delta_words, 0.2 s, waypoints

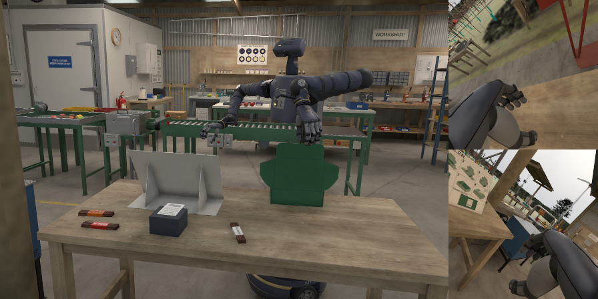R -99 419 2085, -41 87 -29, -71 -50 -49, 52, tips 15 13 124, 21 80 125, 3 80 125, -13 81 121, -27 83 109. L 315 249 1256, -1 100 4, -25 -4 97, 53, tips 15 -13 125, 21 -81 125, 4 -81 125, -12 -81 121, -28 -84 109. Base. Camera 611, 0 23 97, 100 -2 0

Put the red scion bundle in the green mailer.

R near 1 open 1t500500500i500500500m500499500r500499500l500500500 L right 2 tipright 1 open 1t500500500i500501500m500501500r500501500l500500500 B500500479
